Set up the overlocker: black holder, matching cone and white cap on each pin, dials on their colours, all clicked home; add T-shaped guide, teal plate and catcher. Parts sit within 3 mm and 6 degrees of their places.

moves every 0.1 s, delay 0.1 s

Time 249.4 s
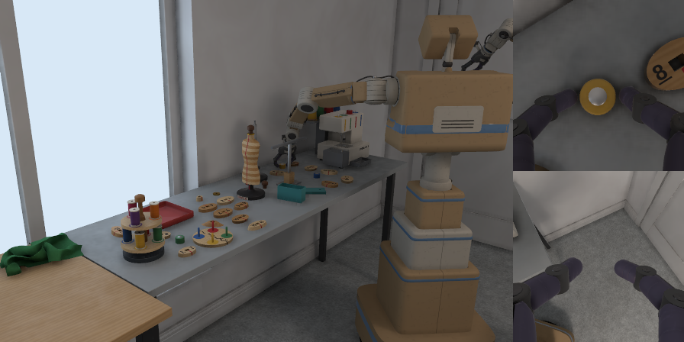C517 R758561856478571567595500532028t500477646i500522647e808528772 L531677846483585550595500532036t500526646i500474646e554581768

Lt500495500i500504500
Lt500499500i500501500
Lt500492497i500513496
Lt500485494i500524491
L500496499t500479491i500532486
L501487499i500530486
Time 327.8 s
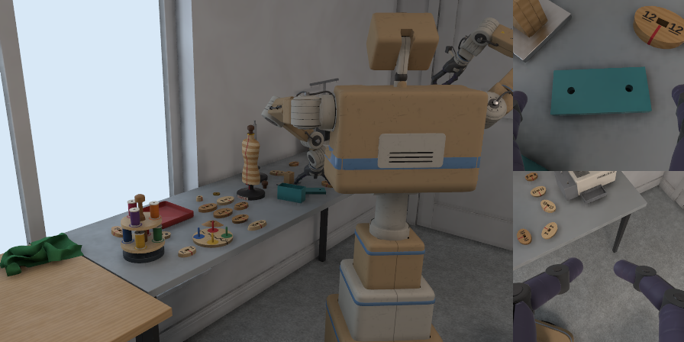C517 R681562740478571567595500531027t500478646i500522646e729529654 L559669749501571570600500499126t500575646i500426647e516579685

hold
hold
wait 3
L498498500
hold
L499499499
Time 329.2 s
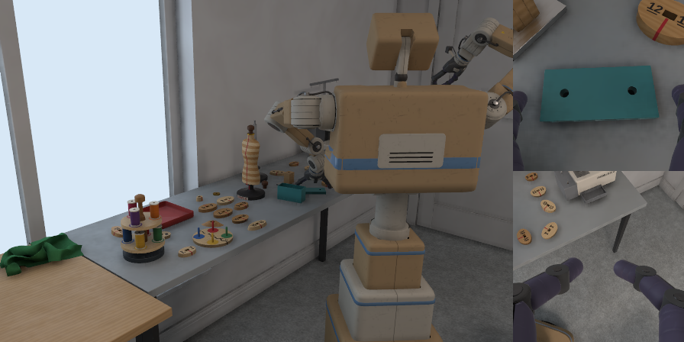C517 R681562740478571567595500531027t500478646i500522646e729529654 L559675752501571570600500499126t500575646i500426647e519584685

L500509504
L499502501
hold
hold
Lt500494500i500505500
hold
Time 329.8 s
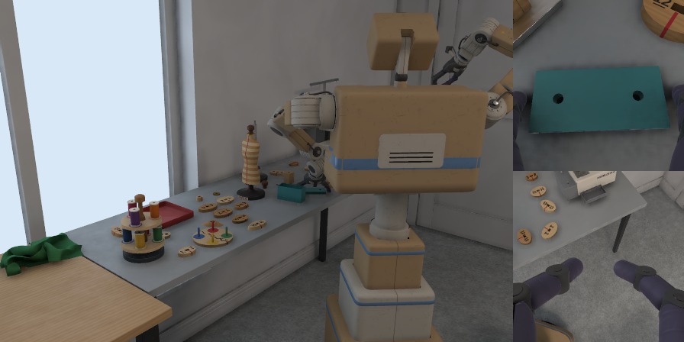C517 R681562740478571567595500531027t500478646i500522646e729529654 L559679754501571571600500498126t500575646i500426647e521588684

Li500506500
Lt500495500i500506500
Lt500495501i500507501
L499500498i500508501
Lt500496500i500508501
Lt500496500i500508501
Lt500496500i500508501
L500500498500500500500t500496501i500508501
Lt500496501
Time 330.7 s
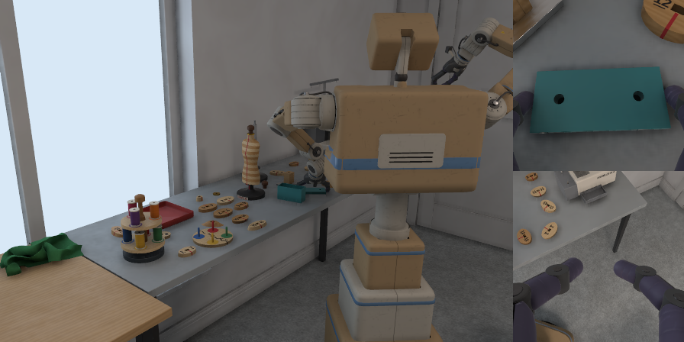C517 R681562740478571567595500531027t500478646i500522646e729529655 L559679754501571571600500498116t500567645i500435646e521588684

Lt500495502i500510502
Lt500483503i500528502
Lt500472502i500544499
L499499499t500468502i500549497
L499490499t500467501i500550496
L499477499
L498464499i500549496
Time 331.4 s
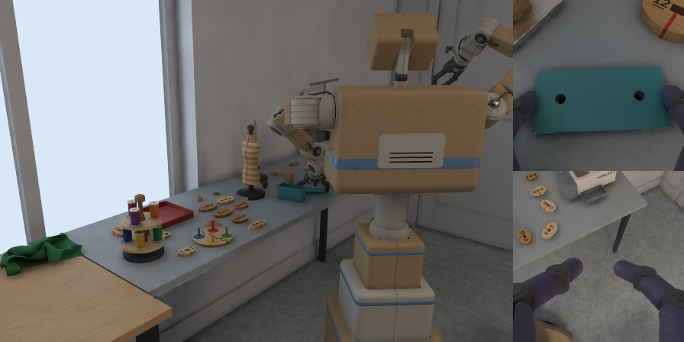C517 R681562740478571567595500531027t500478646i500522646e729529655 L559677754501571571600500498109t500565646i500439646e520587685

L496456498
L492453499
L488454499
L483466499
L477481498
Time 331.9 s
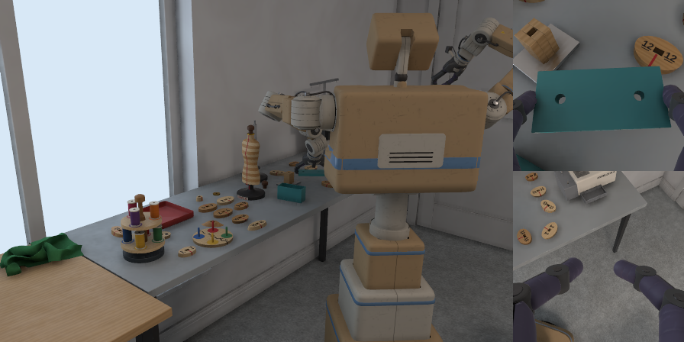C517 R681562740478571567595500531027t500478646i500522646e729529654 L557657754501571571600500498109t500564646i500439646e512573685

L470498498
L465512498
L470517498
L479516498
L489509498
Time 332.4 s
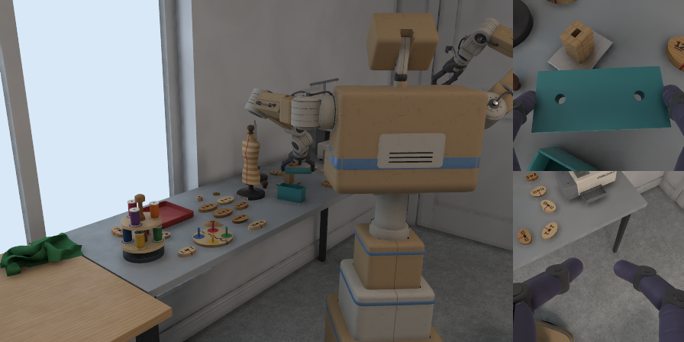C517 R680562740478571567595500531027t500478646i500522646e729529654 L541656753501571570600500498109t500564646i500439646e500571680

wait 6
L500499499
hold
hold
hold
B501501497
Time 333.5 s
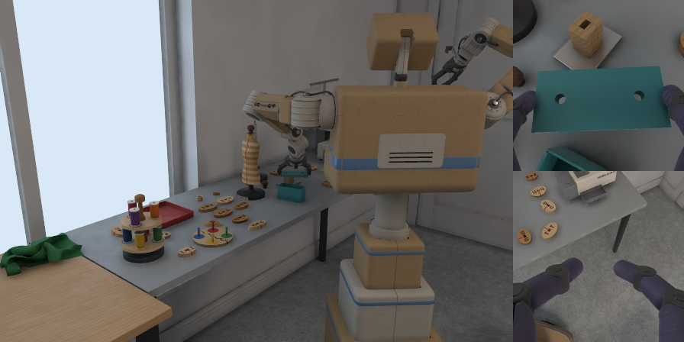C517 R681562740478571567595500531027t500478646i500522646e729529654 L538658753501571571600500498109t500564646i500439646e499573679

B503504490
B507509479
B511513467
B515517456
B518520447
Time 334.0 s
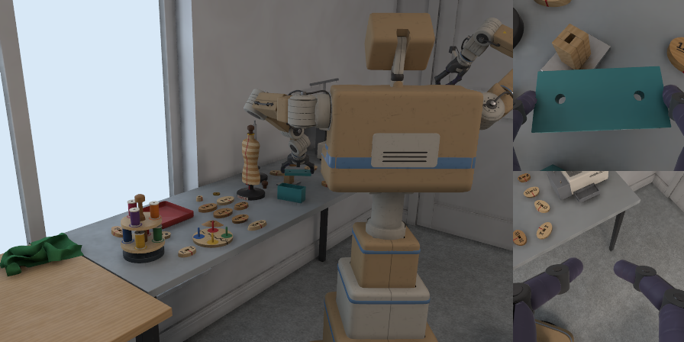C517 R685562737482571568597500525027t500478646i500522646e728529650 L544658760506571570600500492109t500564646i500439646e500573688

B520523441
B523526434
B525528427
B526528425
B527529423
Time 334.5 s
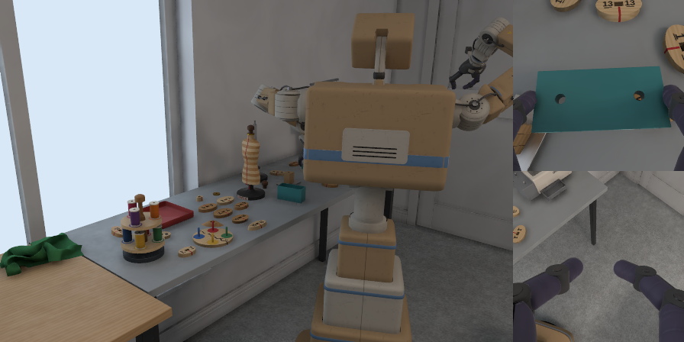C517 R697562728497571571600500504027t500478646i500522646e720529631 L564658780520571568596500472109t500564646i500439646e507573723

B527529423
B526528425
B525527429
B523526434
B520523441
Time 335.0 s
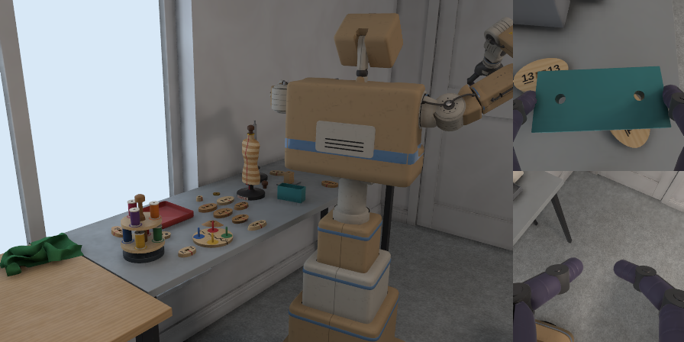C517 R712562711519571568596500473027t500478646i500522646e706529613 L601659801540571558582500443109t500564646i500439646e527573761

B517519449
B514515461
B510512471
B506507482
B502503493
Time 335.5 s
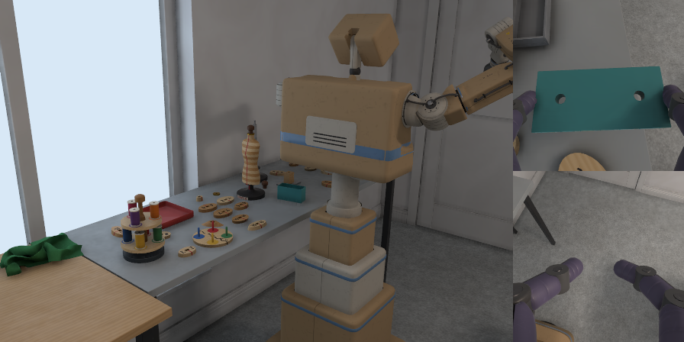C517 R718562700530571564590500457027t500478646i500522646e694529604 L624659807549571550572500430109t500564646i500439646e545573781

hold
hold
hold
hold
L495489503
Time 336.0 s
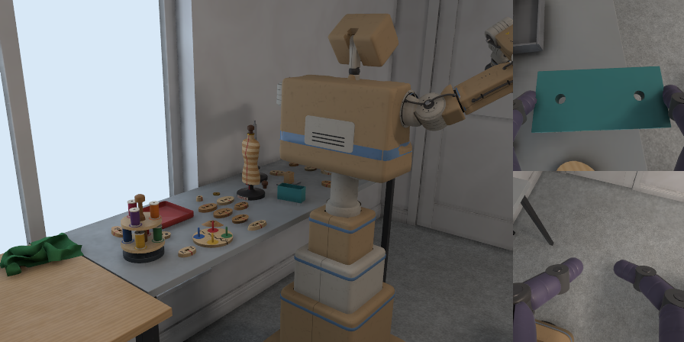C517 R718562698532571563589500455027t500478646i500522646e693529603 L626658807550571549570500429109t500564646i500439646e546573783

L488479508500499500500
L478477517500498500500
R498498499 L469480525500498500500
L463485530500498500500
L461489532500498500500
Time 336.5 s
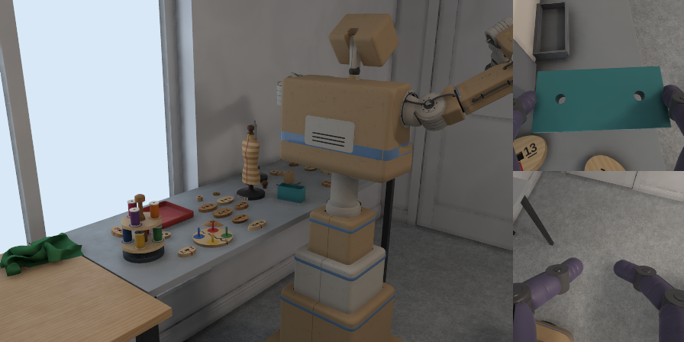C517 R718562698532571563589500455027t500478646i500522646e693529603 L618650815549571550572500430109t500564646i500439646e536567785

L461492532500497500500
L461494532500497500500
L461496531501498500500
L462497530501498500500
L469500525500498500500
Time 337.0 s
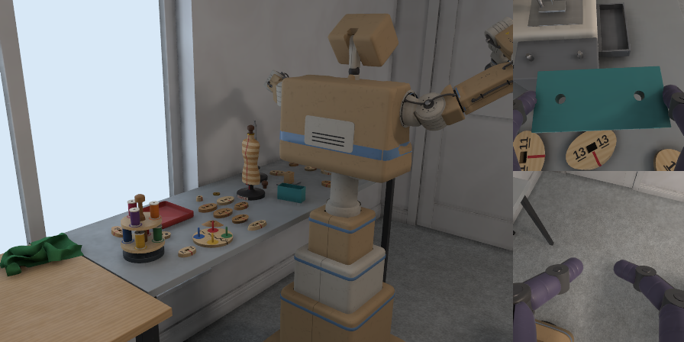C517 R718562698532571563589500455027t500478646i500522646e693529603 L596647833547571553575500433109t500564646i500439646e517565784

L478502517
L488502508
L496500502501499500500
hold
hold
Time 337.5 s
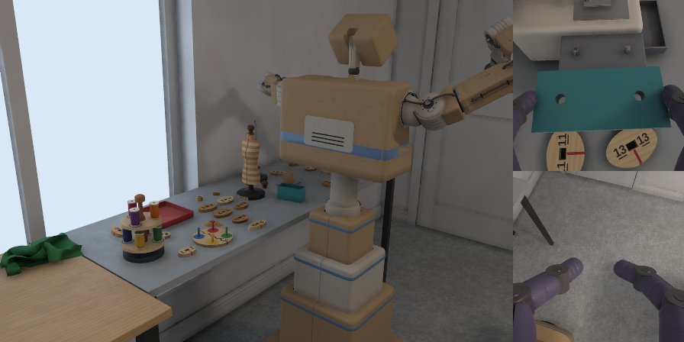C517 R718562698532571563589500455027t500478646i500522646e693529603 L586648841546571554576500435109t500564646i500439646e511567783

hold
hold
L501498498
hold
hold
hold
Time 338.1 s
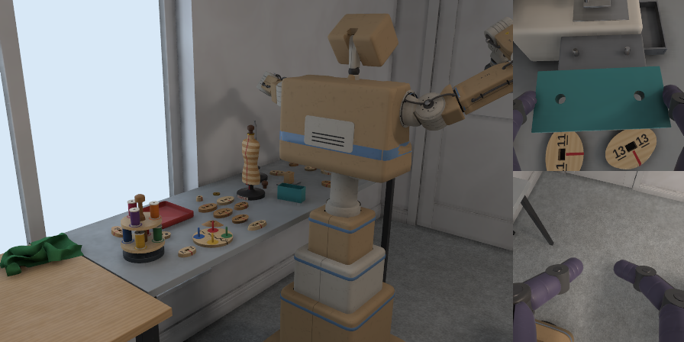C517 R718561698532571563589500455027t500478646i500522646e693529603 L587648841546571554576500435109t500564646i500439646e511566783

L511499511499501500500e521499504
L522501523498501501500
L524502524498501502500
L520503519498501502500
L514503514
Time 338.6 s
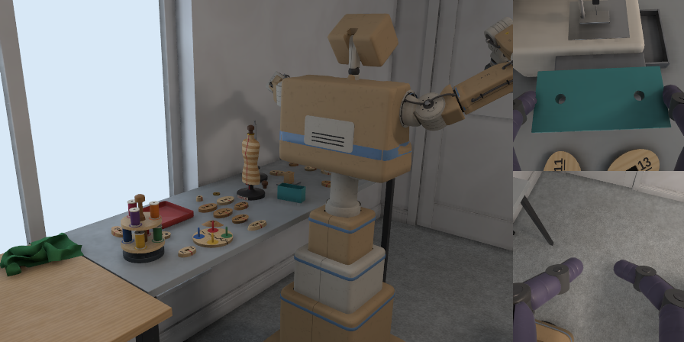C517 R718562698532571563589500455027t500478646i500522646e693529603 L594649849546573551575500434109t500564646i500439646e523567785

L510505511499500500500
L507507508
L504507504
L501506501
L500506500
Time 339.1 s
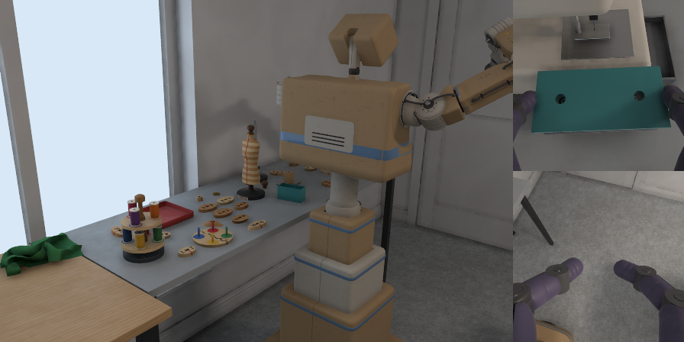C517 R718561698532571563589500455027t500478646i500522646e693529603 L600653855545574549575499433109t500564646i500439646e534572785

L499508499
L499509499t500469501i500550496
L500505499
L500500499
hold
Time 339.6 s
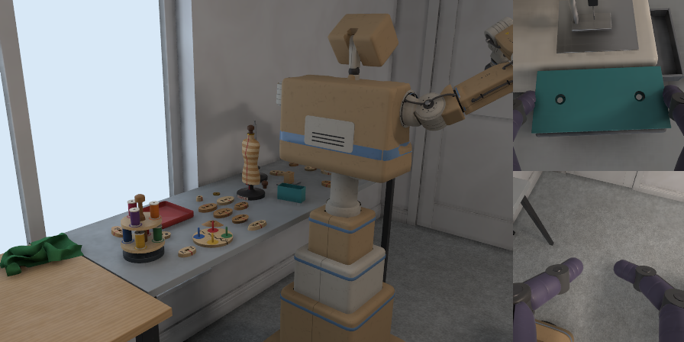C517 R718561698532571563589500455027t500478646i500522646e693529603 L600658855545574550575499434109t500564646i500439646e536576784

hold
Lt500484502i500526502
Lt500500501i500500501
Lt500502500i500498500
Lt500504500i500496500
Lt500508499i500491500
L499499498500500501500i500491500
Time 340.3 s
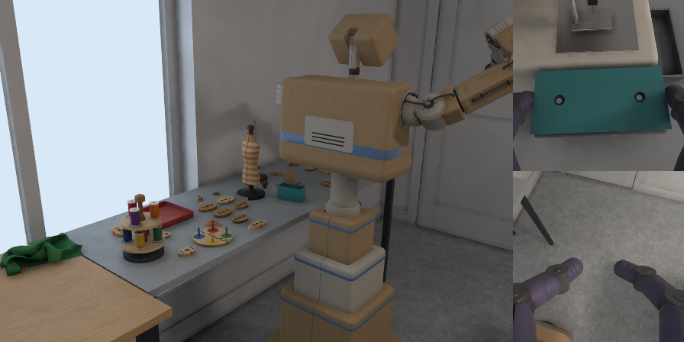C517 R718562698532571563589500455027t500478646i500522646e693529603 L600658855545574550575499434117t500568646i500435646e536576784

Lt500503500i500495500
Lt500499500i500500501
L498491498
L496479495i500501500
L494467489i500501500
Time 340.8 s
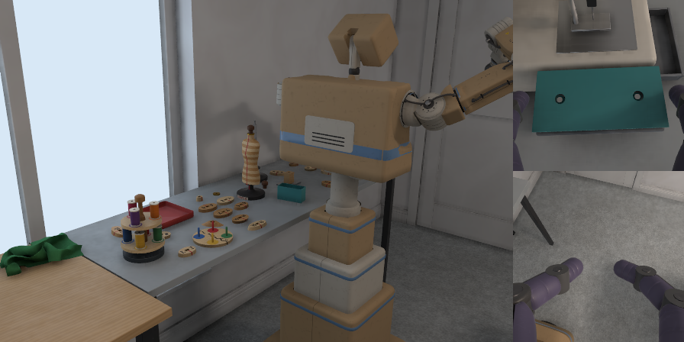C517 R718562698532571563589500455027t500478646i500522646e693529603 L600656855544574550575500434126t500572646i500428647e536575784

L493459481
L495459471500501500500
L498465461499502500500
L501475454499503501500
L503485449498505501500
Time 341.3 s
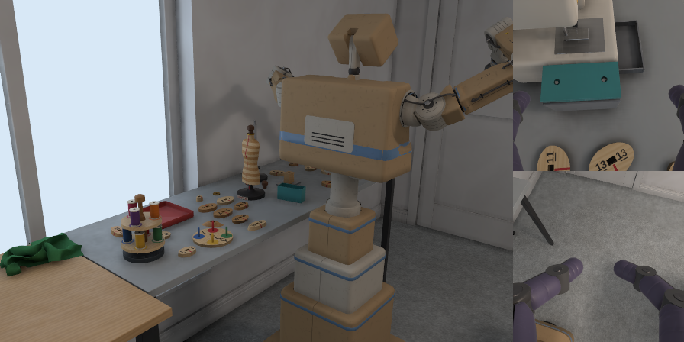C517 R718561698532571563589500455027t500478646i500522646e693529603 L598638842545574549574500433126t500572646i500429647e521560785

L505495447498507502500
L507501446498508502500
L508506447497508502500
L508510448497509502500
L509512449498509503500
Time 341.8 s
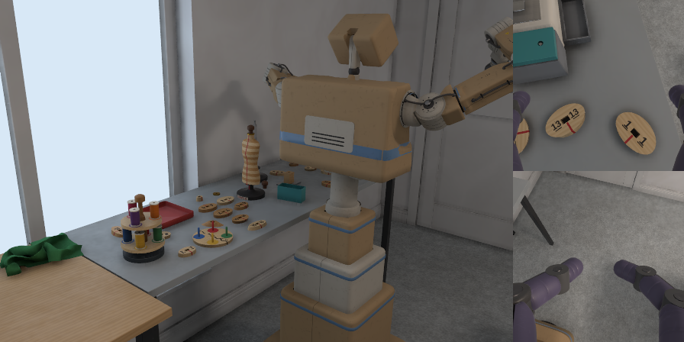C517 R718562698532571563589500455027t500478646i500522646e693529603 L602637811549577540564500423126t500572646i500429647e517557784

L510513449498510503500
L512514449498510502500
L514514450498510502500
L516514452498509503500
L518515453498509503500
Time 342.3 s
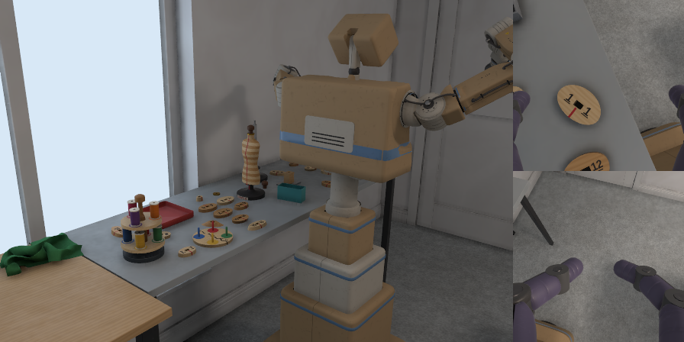C517 R718562698532571563589500455027t500478646i500522646e693529603 L609645783552581529548500413126t500572646i500429647e528559785

L520515454499509502500
L523516454499509502500
L525516458499509502500
L527516459499508502500
L526515464499506502500
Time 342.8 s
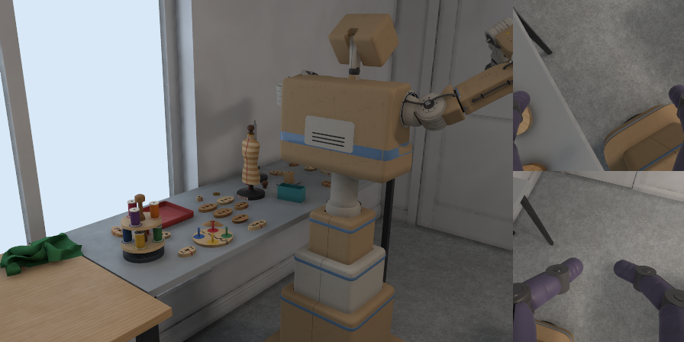C517 R718562698532571563589500455027t500478646i500522646e693529603 L622655758552584518533500406126t500572646i500429647e551564781

L523512472499505501500e532508485
L514507483e519505490
L505501493500502500500
L500499499500501500500
hold
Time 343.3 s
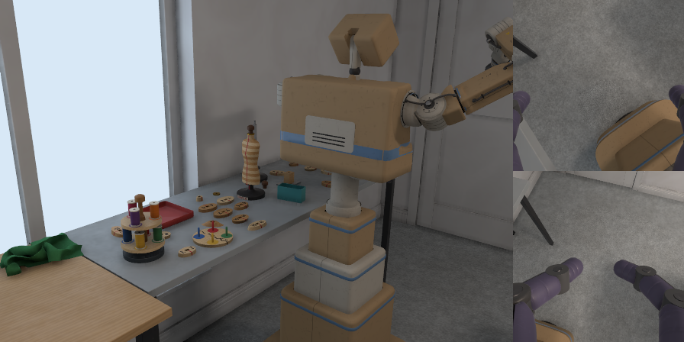C517 R718562698532571563589500455027t500478646i500522646e693529603 L631659747551585515527500404126t500572646i500429647e566569774

hold
hold
L498498500
L497498501
hold
L498499501
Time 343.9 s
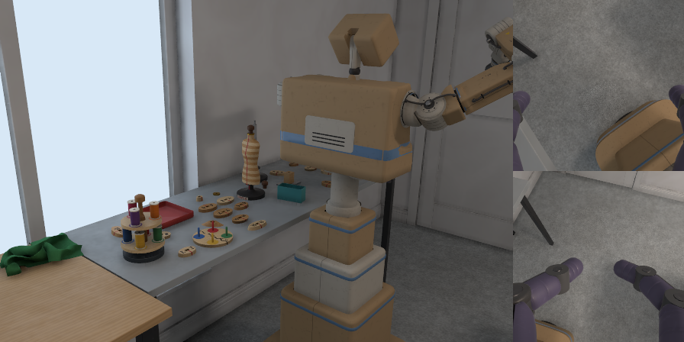C517 R718562698532571563589500455027t500478646i500522646e693529603 L631659748551585514527500404126t500572646i500429647e566569774

hold
hold
hold
B497500509
B492501524
B486501539
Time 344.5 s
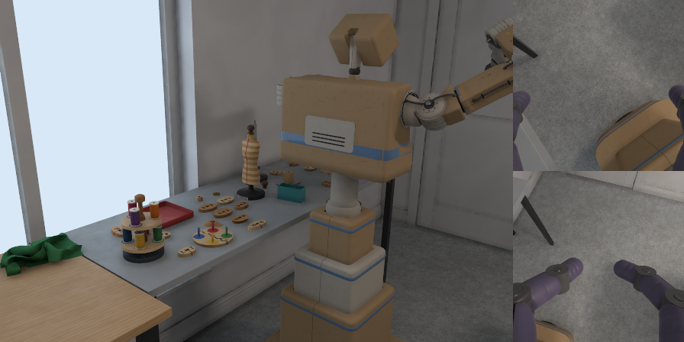C517 R718562699531571563590500456027t500478646i500522646e693529604 L629659748551585515528500404126t500572646i500429647e564569774

B482501552
B479501561
B477501566
B476501568
B478501564
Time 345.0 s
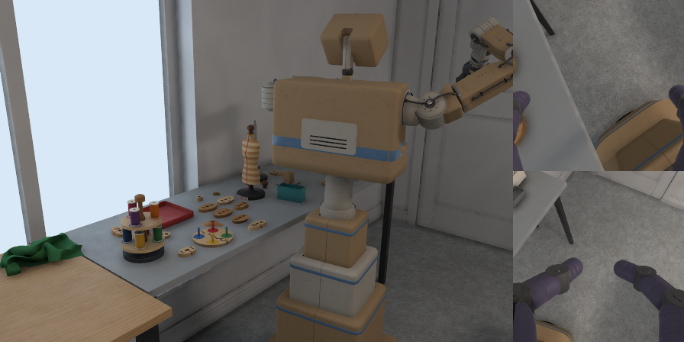C517 R700562719518571568597500475027t500478646i500522646e695529621 L604659750547585525547500412126t500572646i500429647e535569762

B481501554
B486501541
B491501526
B496501512
B497502511
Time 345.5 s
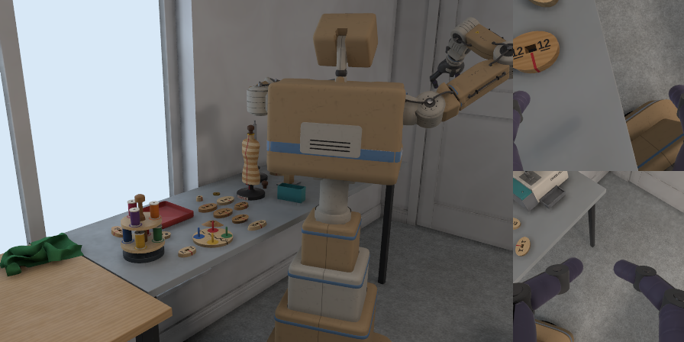C517 R682561733505571570600500492027t500478646i500522646e694529637 L581659747542585533562500421126t500572646i500429647e511569746

B493504524
B487506540
B483508553
B480509562
B479510565
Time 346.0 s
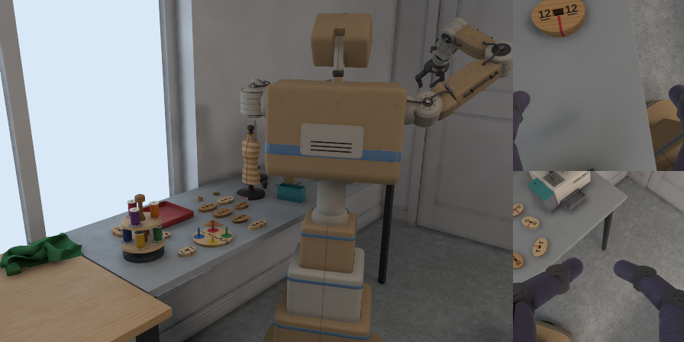C517 R669562742498571571600500503027t500478646i500522646e690529648 L568659745538585537569500428126t500572646i500429647e495569735

B479510566
B480509563
B482508554
B487507540
B492504525
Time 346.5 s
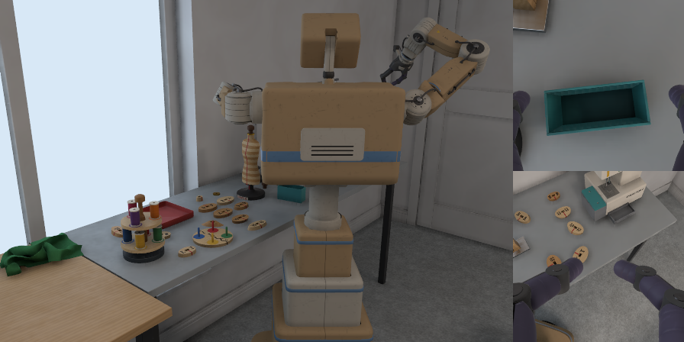C517 R635562754481571568597500526027t500478646i500522646e678529669 L536659733528585545585500447126t500572646i500429647e468569707

hold
hold
hold
hold
hold
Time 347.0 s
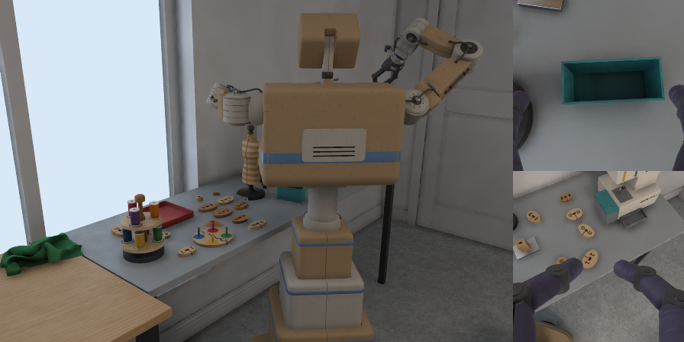C517 R626562757477571567595500532027t500478646i500522646e675529672 L528660729525585546588500452126t500572646i500429647e464569701

hold
hold
L503499497t500502500i500498500
L506499494500499500500
hold
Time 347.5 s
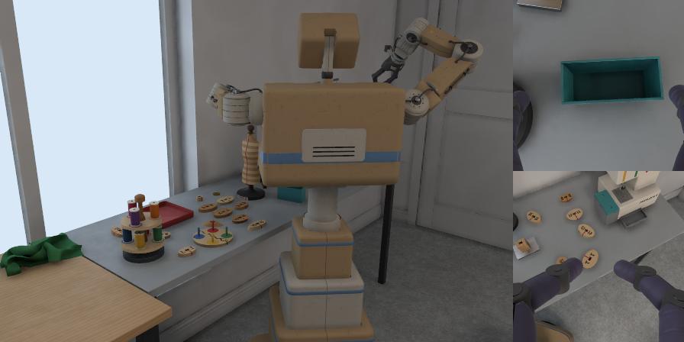C517 R626562756477571567595500532027t500478646i500522646e675529672 L529659729525585547588500452126t500572646i500428647e465569701

hold
hold
hold
hold
L505509502
L509519506
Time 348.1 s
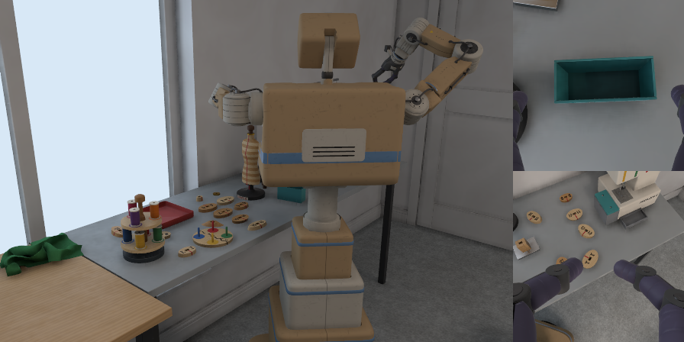C517 R626562756477571567595500532027t500478646i500522646e675529672 L530660728525585547588500453126t500574646i500427647e466569702

L508522507
L505518507
L503510503
hold
hold
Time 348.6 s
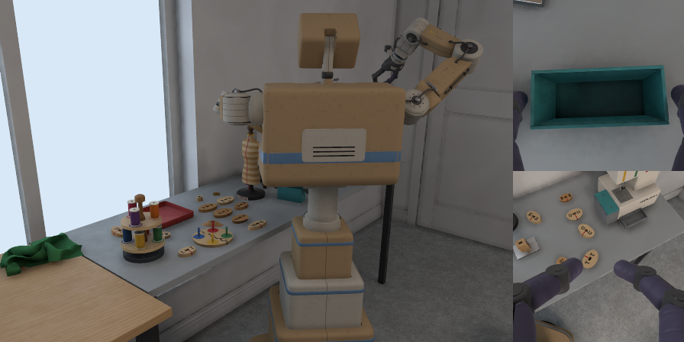C517 R626562756477571567595500532027t500478646i500522646e675529672 L534669731525585547588500453126t500574646i500427647e470577702

L499498499
Lt500494500i500505500
hold
Lt500494500
Lt500496500i500504499
Li500504500
Lt500497500i500505500
Li500505500
Lt500497500i500505500
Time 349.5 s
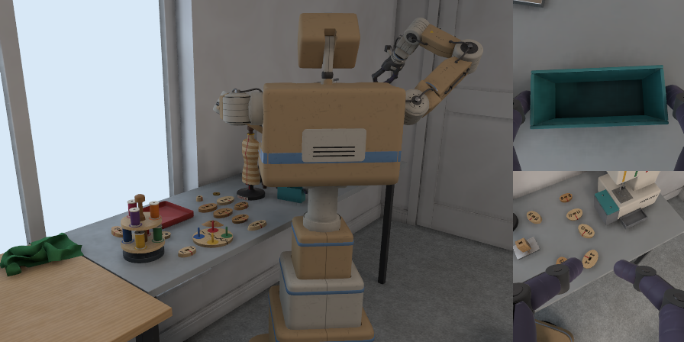C517 R626562756477571567595500532027t500478646i500522646e675529672 L534669731525585547588500453112t500564646i500436647e470577702

Lt500497500i500505500
Lt500501500i500501500
Lt500494502i500511502
Lt500487502i500521502
L499497499t500481502i500528501
L498490497500499500500
L496481494500498500500t500481501i500529500
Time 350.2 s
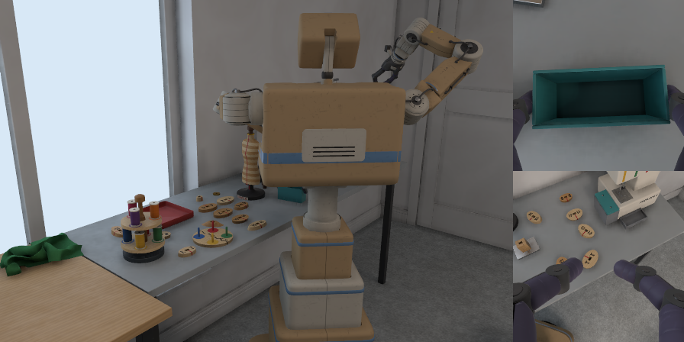C517 R626562756477571567595500532027t500478646i500522646e675529672 L534669731525585547588500453105t500562646i500441647e470576702

L492473488500494500500
L488467485500489500500
L487464494500487500500
L489463506500486500500
L492466518500486501500
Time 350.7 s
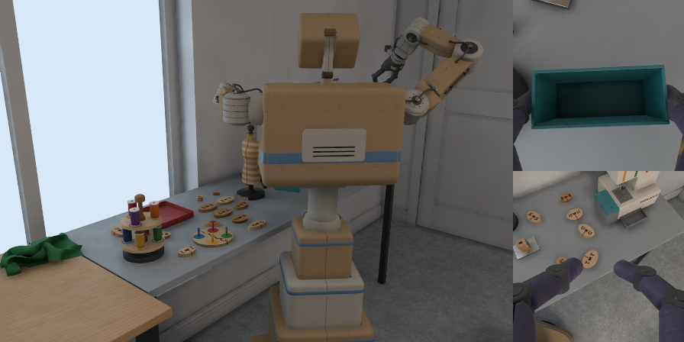C517 R626562756477571567595500532027t500478646i500522646e676529672 L530656727520585549593499463104t500561646i500441647e470566703

L494469526500486501500
L496477525500489500500
L497486519500493500500
L498493510501496500500
hold
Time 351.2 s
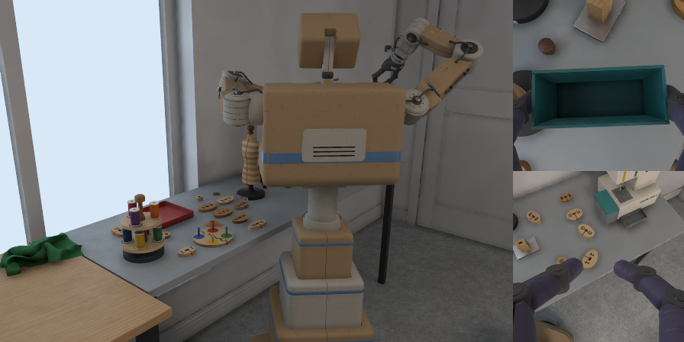C517 R626562756477571567595500532027t500478646i500522646e675529672 L526641739508585552599500486104t500561646i500441647e474557702

L499499499
hold
hold
hold
hold
L499499498
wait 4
B501496502
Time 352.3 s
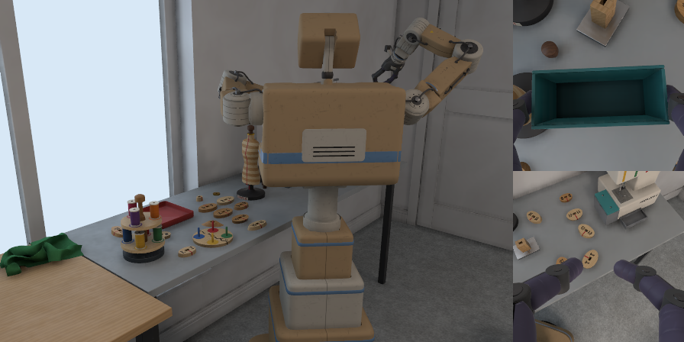C517 R626562756477571567595500532027t500478646i500522646e675529672 L526641740507585553599500487104t500561646i500441647e474557702

B502491504
B503486506
B503482508
B504478510
B505474511
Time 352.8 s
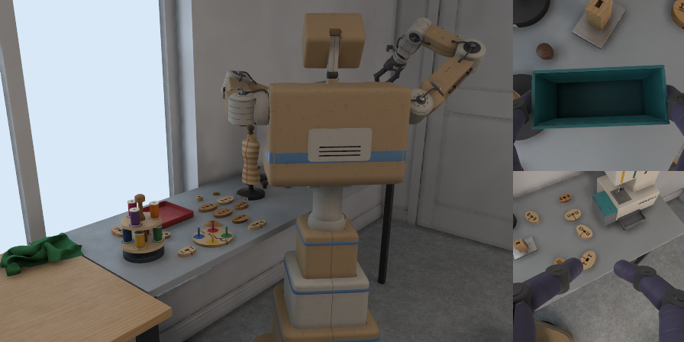C517 R629562759476571566594500534027t500478646i500522646e680529676 L530641741506585553599500489104t500561646i500441647e479557703

B507470513
B508465516
B508461517
B509458518
B510455520
